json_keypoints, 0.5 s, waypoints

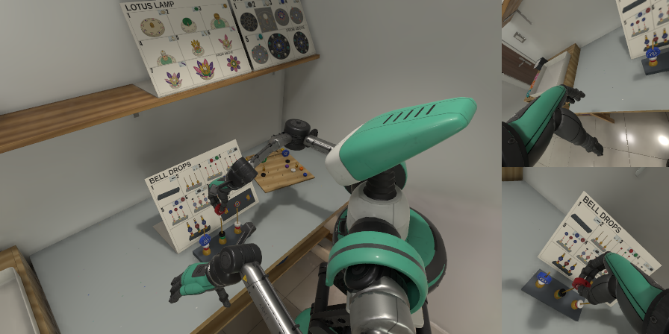R 521 -37 199, 2 1 -100, 90 -43 1, 8, tips 14 36 124, 23 59 125, 6 58 125, -10 43 56, -22 42 51. L 415 299 231, -1 0 -100, -100 0 1, 96, tips 15 12 123, 21 -106 124, 4 -106 125, -13 -107 122, -28 -104 102. Base. Camera 180 654 883, 26 -78 -56, -95 -31 0
{"right": {"points": [518.7, -38.0, 318.8, 508.1, -31.1, 198.7, 533.1, -43.2, 199.0], "thumb": [14.1, 35.6, 124.2], "index": [23.1, 59.1, 125.0], "middle": [5.9, 57.7, 125.3], "ring": [-10.4, 42.8, 56.2], "little": [-22.0, 41.9, 51.1]}, "left": {"points": [415.9, 298.5, 351.2, 357.0, 299.0, 231.7, 473.0, 298.9, 230.8], "thumb": [15.1, 12.0, 123.1], "index": [21.1, -105.7, 124.2], "middle": [4.0, -106.2, 125.3], "ring": [-12.5, -106.9, 121.6], "little": [-28.1, -104.4, 102.2]}, "base": [0.0, 0.0, 0.000]}

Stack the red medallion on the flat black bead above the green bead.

{"right": {"points": [518.6, -36.8, 305.6, 511.2, -31.9, 185.5, 529.5, -40.1, 185.7], "thumb": [14.0, 45.8, 121.2], "index": [22.3, 55.1, 123.1], "middle": [5.6, 51.7, 122.7], "ring": [-10.7, 42.4, 55.8], "little": [-21.6, 41.8, 51.1]}, "left": {"points": [415.8, 298.4, 351.3, 357.0, 298.9, 231.7, 473.0, 298.8, 230.9]}}
